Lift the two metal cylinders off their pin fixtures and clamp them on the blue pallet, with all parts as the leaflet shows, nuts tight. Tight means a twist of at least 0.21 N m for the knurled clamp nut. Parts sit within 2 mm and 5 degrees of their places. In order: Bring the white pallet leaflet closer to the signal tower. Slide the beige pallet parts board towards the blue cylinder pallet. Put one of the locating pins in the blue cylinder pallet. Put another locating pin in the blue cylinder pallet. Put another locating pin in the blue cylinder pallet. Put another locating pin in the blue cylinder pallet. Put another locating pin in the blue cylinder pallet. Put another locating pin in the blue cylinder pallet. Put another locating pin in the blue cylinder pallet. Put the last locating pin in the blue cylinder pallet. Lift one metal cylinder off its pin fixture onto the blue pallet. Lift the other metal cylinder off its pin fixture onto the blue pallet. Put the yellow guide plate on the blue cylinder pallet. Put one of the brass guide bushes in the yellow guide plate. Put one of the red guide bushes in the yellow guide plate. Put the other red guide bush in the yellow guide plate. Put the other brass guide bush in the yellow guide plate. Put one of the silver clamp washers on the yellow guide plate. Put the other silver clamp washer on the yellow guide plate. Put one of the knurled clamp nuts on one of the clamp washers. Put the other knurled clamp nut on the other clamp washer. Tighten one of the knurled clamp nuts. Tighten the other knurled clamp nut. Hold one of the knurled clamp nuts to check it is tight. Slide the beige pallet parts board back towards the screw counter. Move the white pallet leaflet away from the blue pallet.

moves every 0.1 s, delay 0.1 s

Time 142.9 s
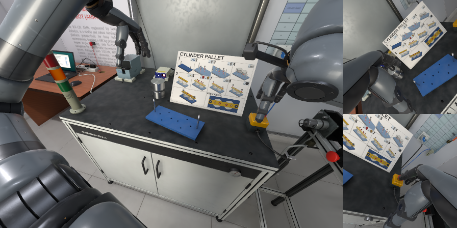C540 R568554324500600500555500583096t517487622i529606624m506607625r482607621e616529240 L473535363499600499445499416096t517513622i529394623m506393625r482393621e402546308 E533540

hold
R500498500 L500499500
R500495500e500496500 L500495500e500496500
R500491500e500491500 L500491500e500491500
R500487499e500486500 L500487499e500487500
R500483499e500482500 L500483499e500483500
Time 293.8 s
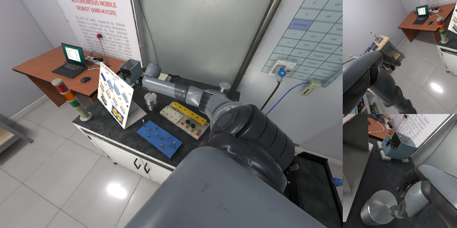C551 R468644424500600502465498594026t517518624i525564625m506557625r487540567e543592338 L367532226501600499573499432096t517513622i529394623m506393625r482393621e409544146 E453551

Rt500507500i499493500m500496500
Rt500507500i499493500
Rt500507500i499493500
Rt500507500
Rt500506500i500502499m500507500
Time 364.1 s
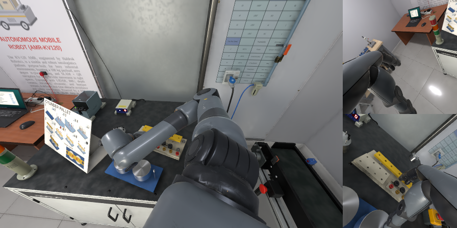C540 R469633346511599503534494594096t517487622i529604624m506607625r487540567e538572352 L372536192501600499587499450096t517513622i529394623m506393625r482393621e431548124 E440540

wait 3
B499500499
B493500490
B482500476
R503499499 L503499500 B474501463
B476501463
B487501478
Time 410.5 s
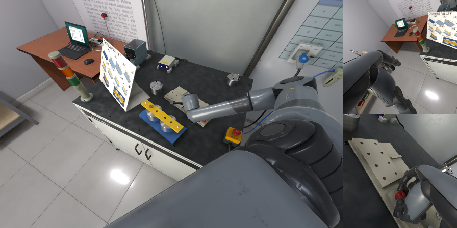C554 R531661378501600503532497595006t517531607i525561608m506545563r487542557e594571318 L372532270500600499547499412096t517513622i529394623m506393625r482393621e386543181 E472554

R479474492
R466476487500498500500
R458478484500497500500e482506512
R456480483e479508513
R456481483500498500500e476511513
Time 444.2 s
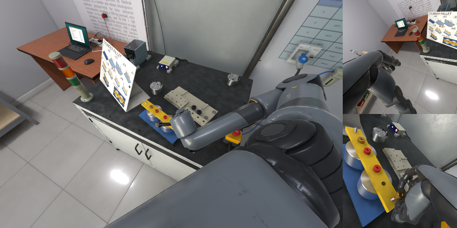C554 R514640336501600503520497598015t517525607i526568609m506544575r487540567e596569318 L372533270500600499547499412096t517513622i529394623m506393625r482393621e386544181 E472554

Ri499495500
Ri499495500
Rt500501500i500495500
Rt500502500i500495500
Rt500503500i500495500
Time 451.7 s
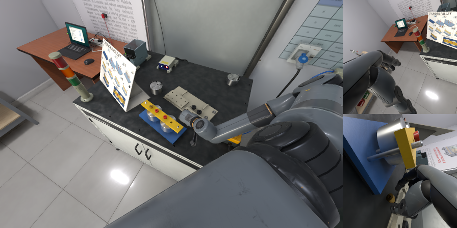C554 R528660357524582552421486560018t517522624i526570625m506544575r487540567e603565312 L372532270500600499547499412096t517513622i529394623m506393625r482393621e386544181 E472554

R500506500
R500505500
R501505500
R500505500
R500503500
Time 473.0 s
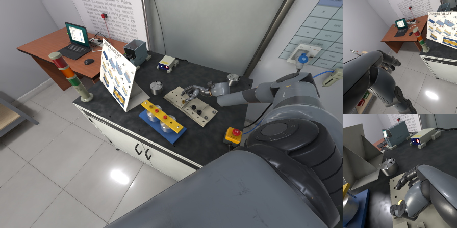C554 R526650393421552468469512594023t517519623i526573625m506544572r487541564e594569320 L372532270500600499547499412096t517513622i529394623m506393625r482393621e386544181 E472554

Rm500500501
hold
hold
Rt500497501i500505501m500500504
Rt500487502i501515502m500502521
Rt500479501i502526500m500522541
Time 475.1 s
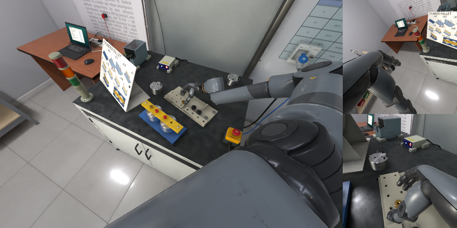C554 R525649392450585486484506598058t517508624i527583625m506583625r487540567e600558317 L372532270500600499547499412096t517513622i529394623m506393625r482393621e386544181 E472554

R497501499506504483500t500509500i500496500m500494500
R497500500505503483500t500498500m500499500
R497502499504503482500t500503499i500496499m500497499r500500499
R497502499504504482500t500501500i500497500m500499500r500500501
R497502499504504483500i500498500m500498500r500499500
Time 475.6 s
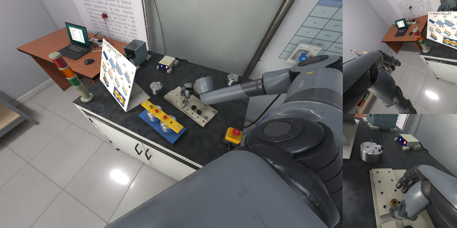C554 R525650392476597497491501600045t517515624i526577625m506575625r487540567e597556320 L372532270500600499547499412096t517513622i529394623m506393625r482393621e386544181 E472554

R498503500503503485500t500508499i500496499m500496499r500500499
R498504499502503488500t500502500i500499500m500499500r500500499
R499503499501502493500i500501500m500501500r500501500
Rr500500501
Ri500501500
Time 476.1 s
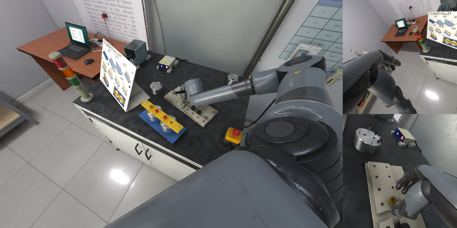C554 R524651392500600502497498600037t517520624i526574625m506573624r487540566e592559324 L372533270500600499547499412096t517513622i529394623m506393625r482393621e386544181 E472554

hold
R500501500
R499505500
R498509499
R498510499
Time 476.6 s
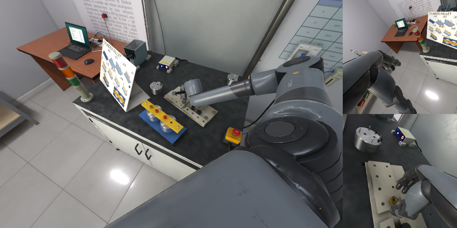C554 R524653392499600502497498600038t517520624i526574625m506574625r487540567e591559324 L372532270500600499547499412096t517513622i529394623m506393625r482393621e386544181 E472554

R499509500
R500508500
R500506499
R501504499
R501503500
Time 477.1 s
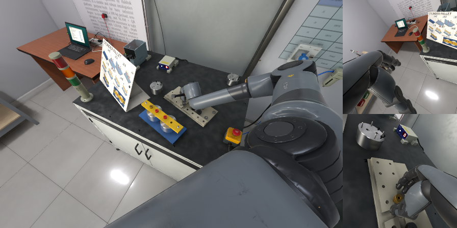C554 R524657392499600502497498600038t517520624i526574625m506574625r487540567e590562324 L372532270500600499547499412096t517513622i529394623m506393625r482393621e386544181 E472554

hold
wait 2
Rt500506500i500495500m500495500
hold
Rt500506500i500495500m500495500
Rt500505500i500495500m500495500
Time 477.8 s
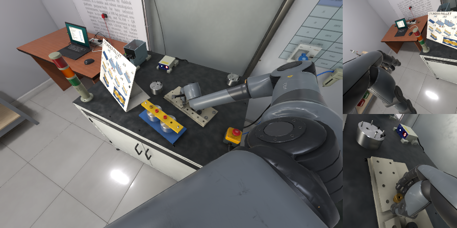C554 R524658392499600502497498600033t517522624i526572625m506572625r487540567e590563324 L372532270500600499547499412096t517513622i529394623m506393625r482393621e386544181 E472554

Rt500505500i500495500m500495500
Rt500504500i500495500m500495500
Rt500505500i500495500m500495500
Rt500505500i500495500m500495500
Rt500505500i500495500m500495500
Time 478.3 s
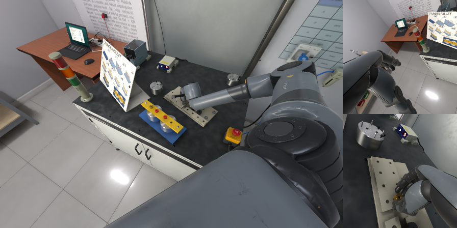C554 R524658392499600502497498600018t517529624i525564625m506564625r487540567e590563324 L372532270500600499547499412096t517513622i529394623m506393625r482393621e386544181 E472554

Rt500500499i499494500m500499500
Rt500505498i500498499m500498499
Rt501510497i500497498m500497498r500500498
Rt501514497i500497498m500496498r500500497
Rt501510498i500497499
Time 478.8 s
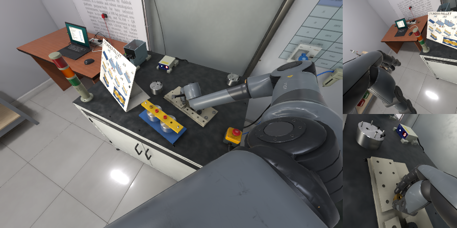C554 R524658392499600502497498600013t517531624i525560625m506561625r487540566e590563324 L372532270500600499547499412096t517513622i529394623m506393625r482393621e386544181 E472554

Ri500496499r500500497
Rm500495498r500500497
hold
Rr500500497
Rt501509497i500495498
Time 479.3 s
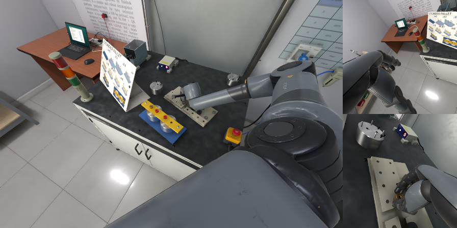C554 R524658392499600502497498600012t517533624i525561625m506561625r487540561e590563324 L372532270500600499547499412096t517513622i529394623m506393625r482393621e386544181 E472554

Rr500500497
Rt501510497r500501497
hold
hold
R500494500m500494498r500501499
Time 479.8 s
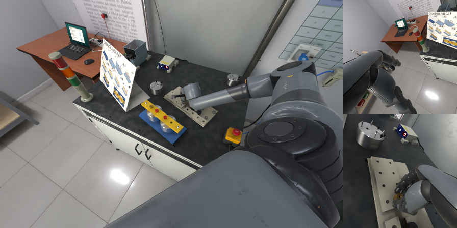C554 R524658392499600502497498600012t517533623i525561624m506561625r487541557e590563324 L372532270500600499547499412096t517513622i529394623m506393625r482393621e386544181 E472554

R499488499r500502499
R497483494501501500500t501511497
R494480486500503500500i500495499
R490479473500506500500
R485480462500508499500i500494499e503492499
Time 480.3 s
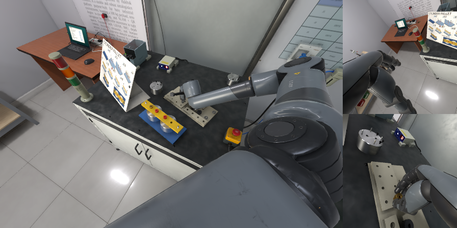C554 R522650388499600502500498600012t517533623i525561624m506561625r486543556e592559324 L372532270500600499547499412096t517513622i529394623m506393625r482393621e386544181 E472554

R483482456500509499500t501511497m500494497e500494501
R482483455500509500500
R481484454499509500500
R482485454499509500500
R482486455499510500500
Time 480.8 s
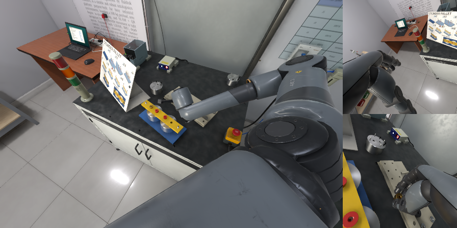C554 R514642367500600503515497599011t517533624i525560625m506561624r486543556e592558324 L372533270500600499547499412096t517513622i529394623m506393625r482393621e386544181 E472554

R482488456499509499500
R484491462500507499500e483514509
R488496471500506500500
R492503481499504500500
R496507489499502500500
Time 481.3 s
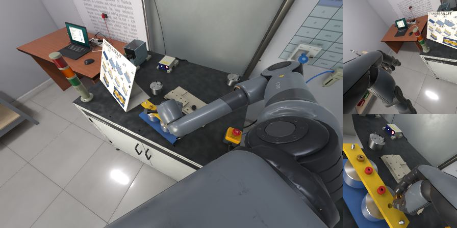C554 R505636345500600503530498595011t517533624i525560625m506561624r486543556e585565327 L372533270500600499547499412096t517513622i529394623m506393625r482393621e386544181 E472554

R499506496
hold
hold
hold
R499500499501500500500
R499500498503500500500
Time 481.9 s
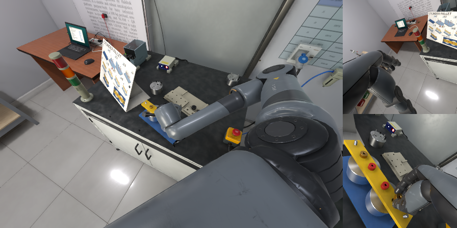C554 R504638343500600502531498595011t517533624i525560625m506561624r486543556e583568328 L372533270500600499547499412096t517513622i529394623m506393625r482393621e386544181 E472554

R499501498503500500500
R499502499
R500502500
R500502500
hold
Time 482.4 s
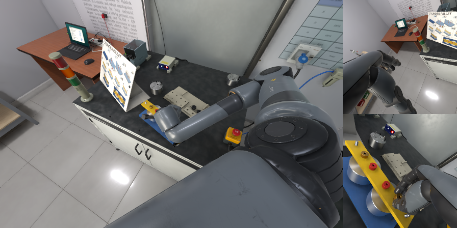C554 R504639343500600505531495595011t517533624i525560625m506561624r486543556e582569328 L372533270500600499547499412096t517513622i529394623m506393625r482393621e386544181 E472554

R500501500
R500502501
R500502500
R500502500
R500502500
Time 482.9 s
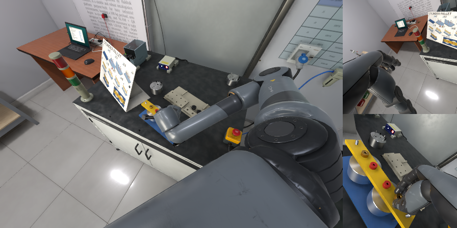C554 R503640343500600505531495595011t517533624i525560625m506561624r486543556e582570328 L372533270500600499547499412096t517513622i529394623m506393625r482393621e386544181 E472554

R500502500
R500502500
R500502500
R500502500
hold
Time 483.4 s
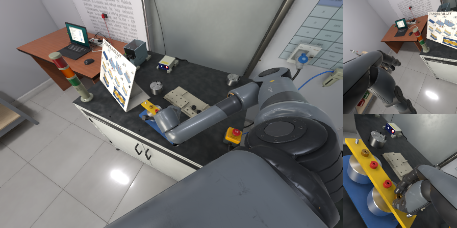C554 R503641343500600505531495595011t517533624i525560625m506561624r486543556e582570328 L372533270500600499547499412096t517513622i529394623m506393625r482393621e386544181 E472554

hold
hold
R500501500t501506498i500497499m500497499
Rt500499500i500499500m500499500
Ri500501500m500501500
Rt500498500i500502500m500502500
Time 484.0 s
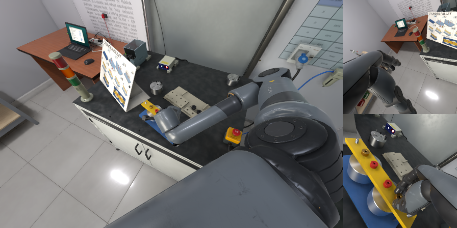C554 R503641343500600505531495595012t517532624i525561625m506561624r486543556e582571328 L372533270500600499547499412096t517513622i529394623m506393625r482393621e386544181 E472554

R500500499t500498500i500502500m500502500
R500499499t500497500i500503500m500503500
R500497500t500491500i501509500m500508500r500498504
R500493500t500489500i501511500m500511500r500497506
R500489500m500508500r500498507
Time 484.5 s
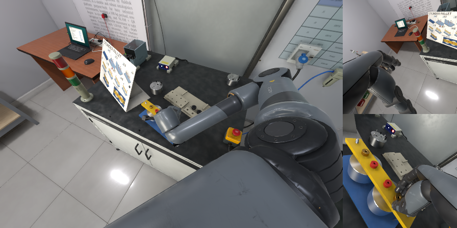C554 R504641343500600505531495595021t517528624i525565625m506566625r486543557e582570328 L372533270500600499547499412096t517513622i529394623m506393625r482393621e386544181 E472554

R500486501t500496500r500499506
R500486501r500500504e501491502
R500487500r500500503e501491502
R500492500
hold
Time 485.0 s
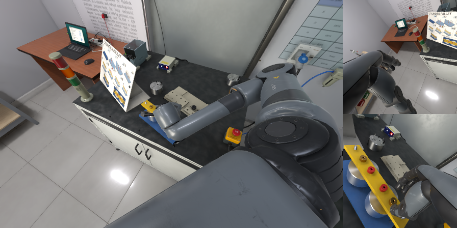C554 R503634343500600505531495595038t517520624i526574625m506574625r487540566e583567328 L372533270500600499547499412096t517513622i529394623m506393625r482393621e386544181 E472554

hold
hold
Rt515506501i501510500m500505501r500500501
Rt541526493i503532495m500522503r500499516
Rt552547477i505553484m500548498r499526547
Rt537562461i506552477m500561485r494576546
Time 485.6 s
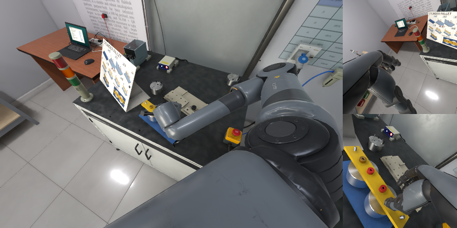C554 R503634343500600505531495595042t545532622i528594624m506587627r487539576e583567328 L372533270500600499547499412096t517513622i529394623m506393625r482393621e386544181 E472554

Rt501563456i504534480m500552478r492597518
Rt483543470m500532479r493576488
Rt489517489i501507493m500510492
Rt497499502i499493507m500494505r499510492
Rt498485509i496464524m500457520r502482511
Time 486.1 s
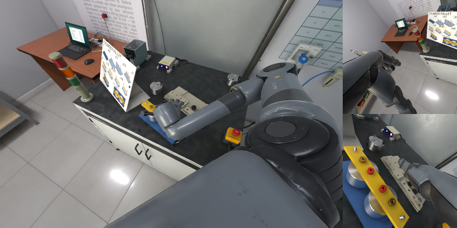C554 R503634343500600505531495595026t560602575i533639601m506649605r479637604e583567328 L372533270500600499547499412096t517513622i529394623m506393625r482393621e386544181 E472554

Rt489473512i493430527m500413503r506435515
Rt477461508i492421515m500408467r508407484
Rt469457498i495446502m500440455r506425452
Ri498473496
Ri499492498m500496489
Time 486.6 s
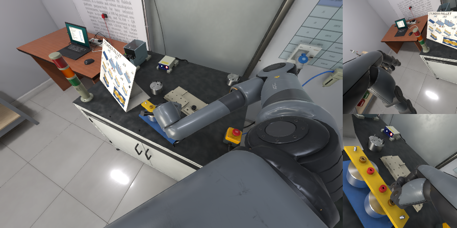C554 R503634343500600505531495595000t536557587i524552626m506545585r487542581e583567328 L372533270500600499547499412096t517513622i529394623m506393625r482393621e386544181 E472554

Rt490494495i500499500m500499494r500500493
R502499500t491496496i500505502m500500495
R508498503501500500500t491496497i500505501
R515497506502500499500t491497495i501508503
R526502509502499499500t492497496
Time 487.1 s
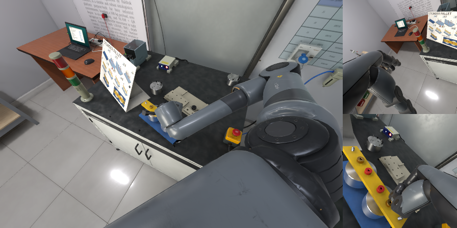C554 R506633344500600506531494595000t535547586i523537619m506544576r487541567e584566328 L372533270500600499547499412096t517513622i529394623m506393625r482393621e386544181 E472554

R535508512503498499500t493498497
R541513515504498499500t497499497
R544516516505498499500t497499498
R544517516505498498500e523479481
R544517515504498498500e519479481
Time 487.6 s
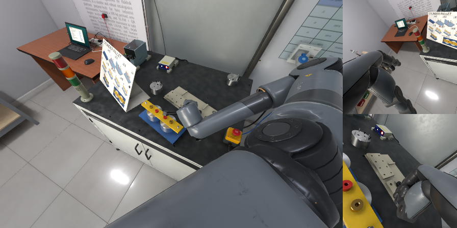C554 R526639351503599513527487595000t525543581i524548624m506544575r487541567e598557319 L372533270500600499547499412096t517513622i529394623m506393625r482393621e386544181 E472554

R543517516504499499500t499500500e517482483
R544518516504499499500t499501500i500499500e514485484
R543519515504498499500e510488487
R541519514504498499500
R533518512504498499500
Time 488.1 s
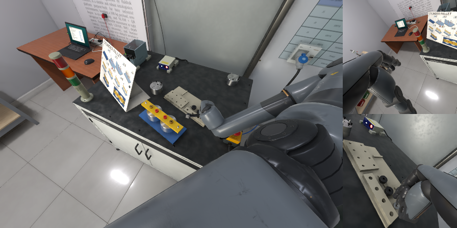C554 R550648360505598521524479595000t523544581i524548624m506544575r487541567e606548310 L372532270500600499547499412096t517513622i529394623m506393625r482393621e386544181 E472554

R524516509
R514514505
R507512502501500500500
hold
R500502500
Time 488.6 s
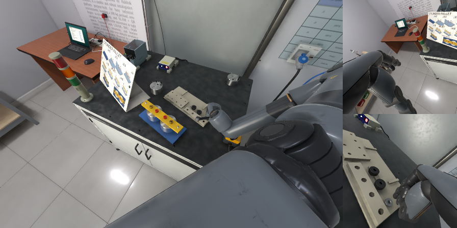C554 R559656363505597524522475594000t523544581i524548624m506544575r487541567e607549309 L372533270500600499547499412096t517513622i529394623m506393625r482393621e386544181 E472554

R500500500
hold
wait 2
R500501500
R500503500
R501505500
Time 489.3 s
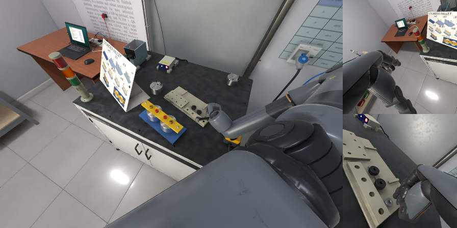C554 R559656363505597524522475594000t523544581i524548624m506544575r487541567e607550309 L372533270500600499547499412096t517513622i529394623m506393625r482393621e386544181 E472554

R501506500
R501506500
R501506501
R501506501
R500505500
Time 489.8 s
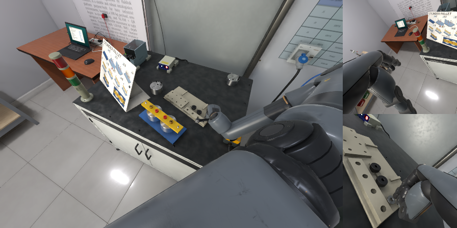C554 R560660364505597524522475594000t523544581i524548624m506544575r487541567e607552309 L372533270500600499547499412096t517513622i529394623m506393625r482393621e386544181 E472554

R500505500500500499500
R500505500
R500506500
R500506500
R500505500
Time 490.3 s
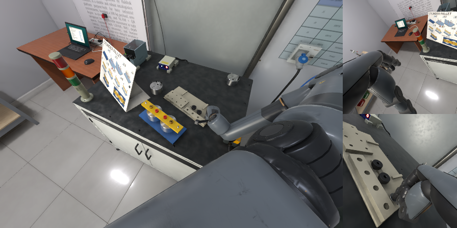C554 R560662364506597524522475594000t523544581i523547624m506544575r487541567e606555310 L372533270500600499547499412096t517513622i529394623m506393625r482393621e386544181 E472554

R500500499
hold
hold
hold
R500500500
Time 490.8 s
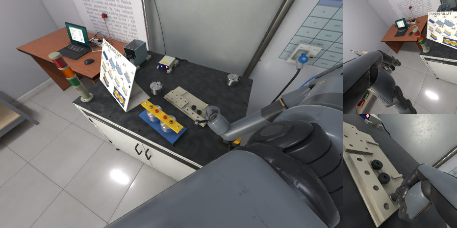C554 R560662363506597524522475594000t523544581i523547624m506544575r487541567e606555310 L372533270500600499547499412096t517513622i529394623m506393625r482393621e386544181 E472554

hold
R501501500
R502502501
R505503501
R508503502i500499500
R510502502
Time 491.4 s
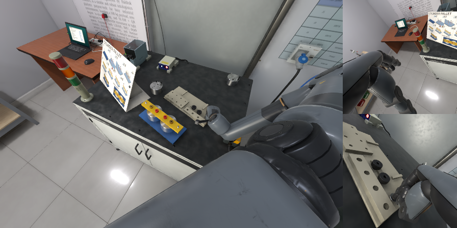C554 R560662364506597524522475594000t523544581i523547624m506544575r487541567e606555310 L372533270500600499547499412096t517513622i529394623m506393625r482393621e386544181 E472554

R510502502499500501500
R509503502
hold
hold
hold
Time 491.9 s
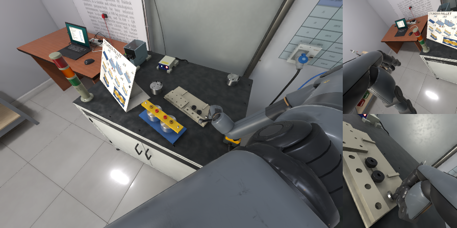C554 R564663365505597524522475594000t523544581i523547624m506544575r487541567e607553309 L372533270500600499547499412096t517513622i529394623m506393625r482393621e386544181 E472554

hold
R500499500501500500500
R500496499503500499500
R500494499504500499500
R499495499506500498500
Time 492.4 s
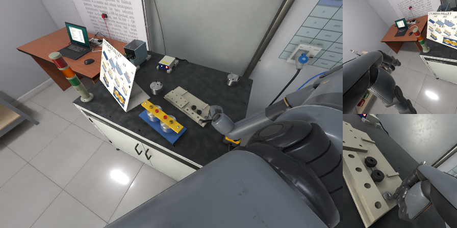C554 R564662365506596526522474594000t523544581i523547624m506544575r487541567e607553309 L372533270500600499547499412096t517513622i529394623m506393625r482393621e386544181 E472554

R497496499508499498500
R495498498509499498500
R494498498509499498500
R494499498509500498500
R494501498509500498500
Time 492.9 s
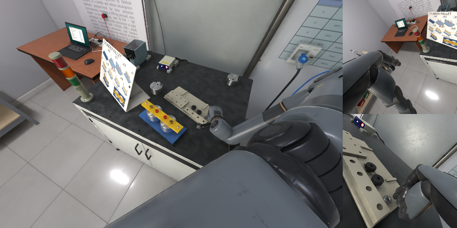C554 R562660364509592539520460590000t523544581i523547624m506544575r487541567e607557309 L372533270500600499547499412096t517513622i529394623m506393625r482393621e386544181 E472554

R495502498509499498500
R496502498508499498500
R497503498506499499500
R499504499504500499500
R500504500
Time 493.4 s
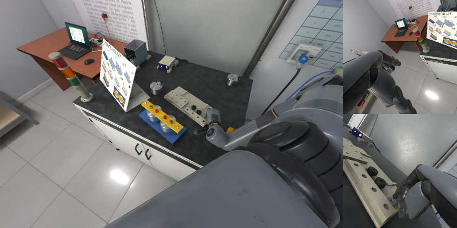C554 R560661364511585552517447583000t523544581i523547624m506544575r487541567e605565310 L372533270500600499547499412096t517513622i529394623m506393625r482393621e386544181 E472554

R500504500501500500500
R500503500
R500503500
R500503500
R500503500
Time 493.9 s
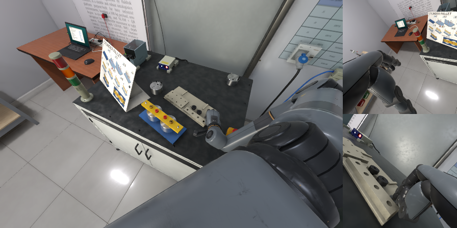C554 R560663364512583554517445582000t523544581i523547624m506544575r487541567e604567310 L372533270500600499547499412096t517513622i529394623m506393625r482393621e386544181 E472554

hold
R500500500
hold
hold
hold
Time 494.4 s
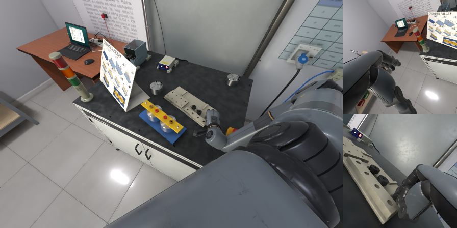C554 R560663364512583554517445582000t523544581i523547624m506544575r487541567e604568310 L372533270500600499547499412096t517513622i529394623m506393625r482393621e386544181 E472554

hold
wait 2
R502501501
R504502501
R506502502
R507502502
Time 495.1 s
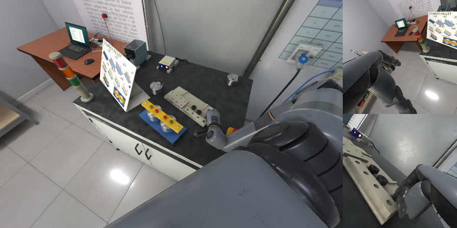C554 R561663364511583554517445582000t523544581i523547624m506544575r487541567e604567310 L372533270500600499547499412096t517513622i529394623m506393625r482393621e386544181 E472554

R508501503
R509501503
R508501503
R505501501
hold
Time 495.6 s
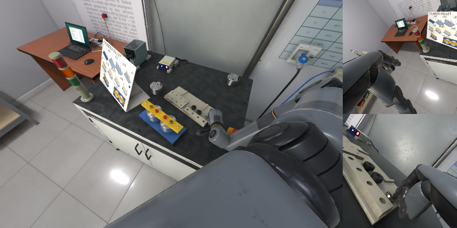C554 R564663365512584554517445582000t523544581i523547624m506544575r487541567e605566309 L372533270500600499547499412096t517513622i529394623m506393625r482393621e386544181 E472554

R500499500
hold
hold
hold
R500497500499500500500
R500494500497499500500
